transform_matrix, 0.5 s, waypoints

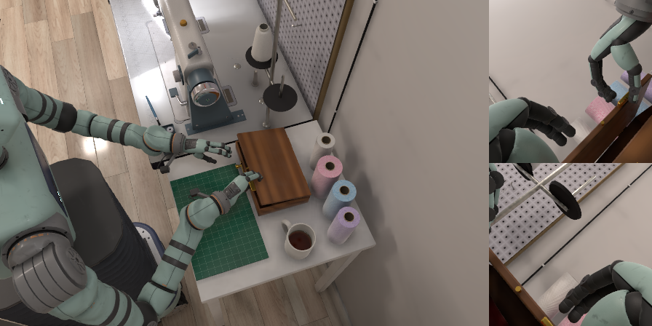R 545 -129 101, 70 9 -71, 71 10 70, 26, tips 13 20 105, 17 58 105, 4 58 105. L 505 -5 82, 64 -46 -62, -49 37 -79, 62, tips 13 -2 105, 18 -76 105, 3 -77 105. Base. Camera 269 -554 1195, 23 40 -89, 88 -48 1
right matrix: -0.135 0.705 0.696 0.545 0.991 0.097 0.094 -0.129 -0.002 0.702 -0.712 0.101; gripper: 0.026; thumb: 0.013 0.020 0.105; index: 0.017 0.058 0.105; middle: 0.004 0.058 0.105
left matrix: -0.592 -0.494 0.637 0.505 -0.806 0.370 -0.463 -0.005 -0.007 -0.787 -0.617 0.082; gripper: 0.062; thumb: 0.013 -0.002 0.105; index: 0.018 -0.076 0.105; middle: 0.003 -0.077 0.105
base: 0.000 0.000 0.000

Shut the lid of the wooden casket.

right matrix: -0.171 0.647 0.743 0.539 0.985 0.116 0.126 -0.128 -0.005 0.754 -0.657 0.072; gripper: 0.024; thumb: 0.013 0.021 0.105; middle: 0.003 0.058 0.105
left matrix: -0.592 -0.494 0.637 0.505 -0.806 0.369 -0.463 -0.005 -0.007 -0.787 -0.616 0.082; index: 0.018 -0.077 0.105; middle: 0.004 -0.077 0.105
